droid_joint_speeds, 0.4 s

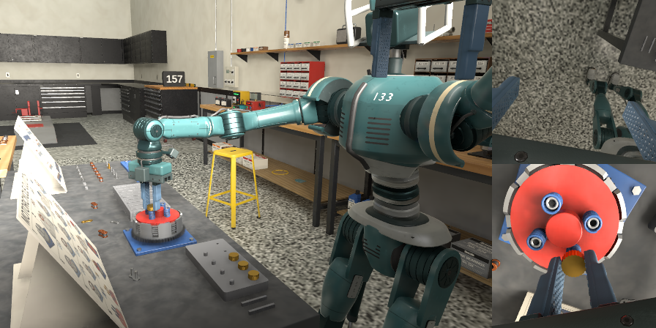R joints 75 32 -68 58 72 -94 163, 601 -277 993, 1 0 -100, -64 77 0, 23. L joints -22 137 35 67 130 -108 8, 435 408 1360, 0 0 -100, 0 -100 0, 110. Torso joints 476. Base. Camera 836 738 1355, -45 -86 -23, -89 46 1

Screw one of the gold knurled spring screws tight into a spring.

[0.01, 0.00, -0.01, -0.01, 0.01, 0.01, 0.05, 0.66, 0.00, 0.00, 0.00, 0.00, 0.00, 0.00, 0.00, 0.00, 0.000, 0.000, 0.000, 0.000]
